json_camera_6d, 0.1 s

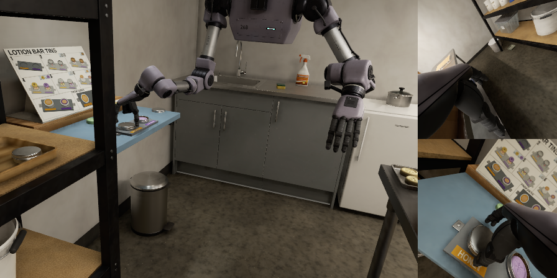R -344 -72 1296, -8 94 32, -97 -15 18, 80, tips 14 1 125, 25 95 127, 5 97 126, -11 41 62, -27 39 57. L 377 6 926, -7 94 33, 48 -26 84, 96, tips 15 12 123, 26 -105 124, 5 -106 125, -16 -106 122, -40 -102 103. Base. Camera 424, 7 -94 -33
{"right": {"position": [-0.344, -0.072, 1.296], "rotation": [-0.222, 0.294, -0.930, -0.971, -0.150, 0.184], "gripper": 0.080, "thumb": [0.014, 0.001, 0.125], "index": [0.025, 0.095, 0.127], "middle": [0.005, 0.097, 0.126], "ring": [-0.011, 0.041, 0.062], "little": [-0.027, 0.039, 0.057]}, "left": {"position": [0.377, 0.006, 0.926], "rotation": [-0.876, -0.217, 0.431, 0.477, -0.260, 0.839], "gripper": 0.096, "thumb": [0.015, 0.012, 0.123], "index": [0.026, -0.105, 0.124], "middle": [0.005, -0.106, 0.125], "ring": [-0.016, -0.106, 0.122], "little": [-0.040, -0.102, 0.103]}, "base": [0.000, 0.000, 0.000]}

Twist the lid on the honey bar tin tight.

{"right": {"position": [-0.340, -0.091, 1.301], "rotation": [-0.222, 0.293, -0.930, -0.971, -0.154, 0.184], "gripper": 0.096, "thumb": [0.016, -0.014, 0.122], "index": [0.026, 0.105, 0.124], "middle": [0.005, 0.104, 0.125], "ring": [-0.011, 0.040, 0.066], "little": [-0.027, 0.037, 0.059]}, "left": {"position": [0.377, 0.006, 0.926], "rotation": [-0.876, -0.217, 0.431, 0.477, -0.260, 0.839], "gripper": 0.096, "thumb": [0.015, 0.012, 0.123], "index": [0.026, -0.105, 0.124], "middle": [0.005, -0.106, 0.125], "ring": [-0.016, -0.106, 0.122], "little": [-0.040, -0.102, 0.103]}, "base": [0.000, 0.000, 0.000]}
